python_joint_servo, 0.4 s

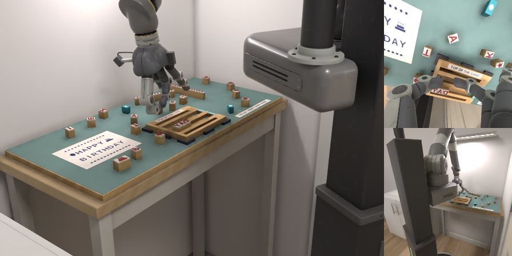R joints -38 42 -5 113 -13 36 73, 455 235 936, -4 -13 -99, 72 -70 7, 20, tips 0 -23 158, 30 122 159, 0 21 161, -30 125 157. Torso joints 902. Base. Camera -675 661 1387, 84 -38 -39, -42 -91 -1
arm.servo_j([-0.658, 0.731, -0.079, 1.981, -0.227, 0.624, 1.272])
arm.gripper.move(0.020)
arm.move_thumb(0.000, -0.023, 0.158)
arm.move_index(0.030, 0.122, 0.159)
arm.move_middle(0.000, 0.021, 0.161)
arm.move_ring(-0.030, 0.125, 0.157)
torso.move(0.902)
base.move(0.000, 0.000, 0.000)

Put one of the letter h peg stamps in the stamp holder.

arm.servo_j([-0.645, 0.752, -0.001, 1.928, -0.486, 0.630, 0.858])
arm.move_index(0.030, 0.126, 0.156)
arm.move_middle(0.000, 0.021, 0.160)
torso.move(0.901)
